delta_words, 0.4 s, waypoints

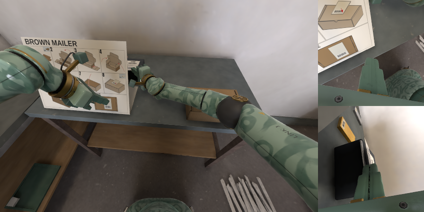R -131 375 535, -62 10 78, 1 -99 14, 0. L -193 322 276, 35 87 36, 72 -1 -69, 0. Base. Head 0 52. Camera 465, 0 78 62, 100 0 0

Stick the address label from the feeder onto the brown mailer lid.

R right 40 up 50 near 14 tipaway 0 L right 1 up 1 near 1 tipaway 0 open 1 B500500500 E500500
